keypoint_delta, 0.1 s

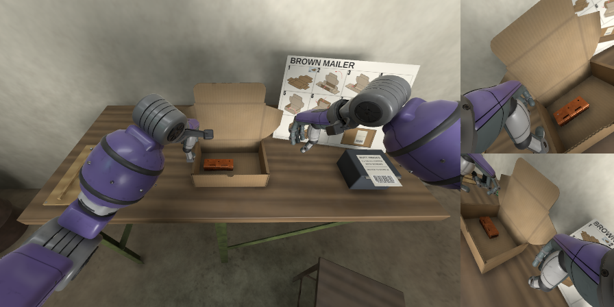R 200 367 366, -1 100 0, -43 0 90, 21, tips 15 29 125, 21 65 126, 4 64 125, -13 65 121. L -105 389 365, 0 100 2, -2 2 -100, 30, tips 16 -16 107, 16 -78 108, 6 -44 74, -10 -40 66. Base. Head 0 48. Camera 1306, 0 74 67, 100 0 0

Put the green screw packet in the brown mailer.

R500500500498500504502500496t500500500 L453496495499500495500501504t500501500i500500500m500500500r500500500 B500500500 E500499
